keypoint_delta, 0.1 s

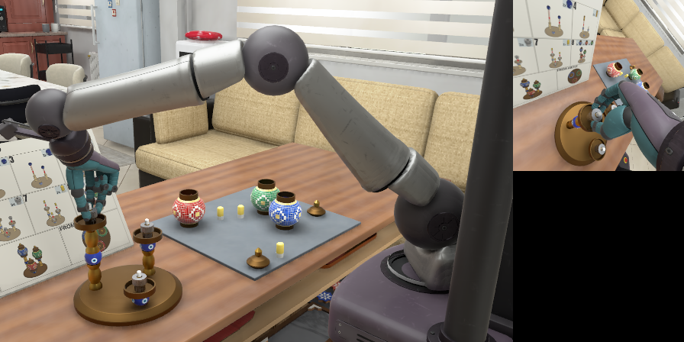R -304 381 900, -1 100 0, 19 0 98, 18, tips 11 29 124, 24 62 125, 6 63 125, -10 43 56, -22 41 51. Base. Camera 566, 1 31 95, 100 -2 0

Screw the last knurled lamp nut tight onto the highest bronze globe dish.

R500500500499500497503500505t503498500i500503500m500501500r500500500l500500500 B500500500
